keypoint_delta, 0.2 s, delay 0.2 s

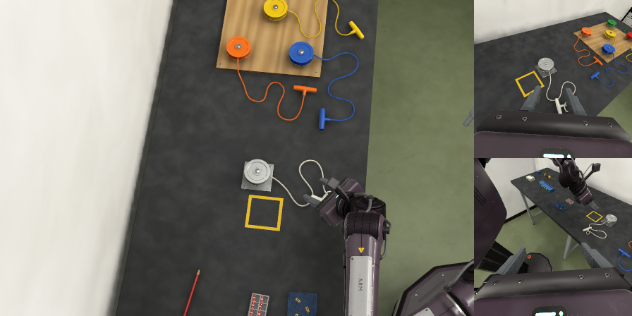R 499 1538 718, -54 63 -56, -73 -2 68, 110. L 114 1681 652, -50 67 55, 71 -5 70, 48. Camera 1854, -4 91 40, 100 5 0

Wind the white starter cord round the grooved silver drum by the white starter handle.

R501500500500500500500500500 L564560520476497491485492482
